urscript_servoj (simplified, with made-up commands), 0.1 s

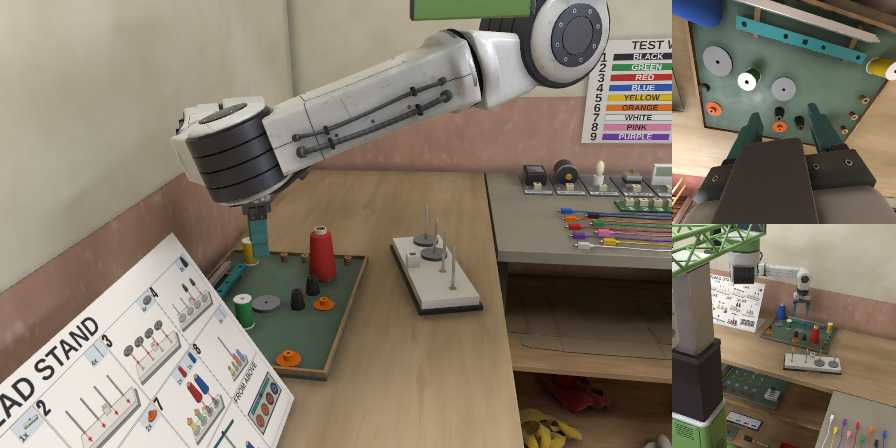R joints -30 74 95 95 -73 -87 -89, 765 -163 141, 0 0 -100, 40 -92 0, 66. Torso joints 559. Base. Camera 426 712 548, 20 -90 -38, -98 -20 -4
servoj([-0.5300, 1.2879, 1.6517, 1.6572, -1.2790, -1.5163, -1.5596])
rq_move(77)
set_torso([0.559])
set_base([0.000, 0.000, 0.0000])

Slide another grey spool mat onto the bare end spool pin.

servoj([-0.5275, 1.2460, 1.6794, 1.6300, -1.2372, -1.4857, -1.5478])
